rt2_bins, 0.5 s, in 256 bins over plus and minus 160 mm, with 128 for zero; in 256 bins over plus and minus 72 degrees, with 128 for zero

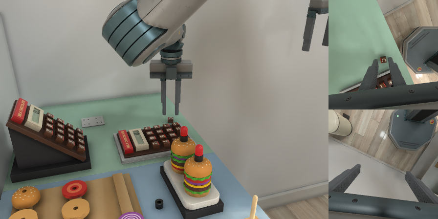R 317 -307 201, 0 0 -100, 0 100 0, 128. L 447 280 41, 0 0 -100, -59 -81 0, 29. Base. Camera -257 807 460, 74 -52 -43, -58 -81 0

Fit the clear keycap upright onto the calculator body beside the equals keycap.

0 128 128 128 128 128 128 0 128 128 116 128 128 129 198 128 128 128
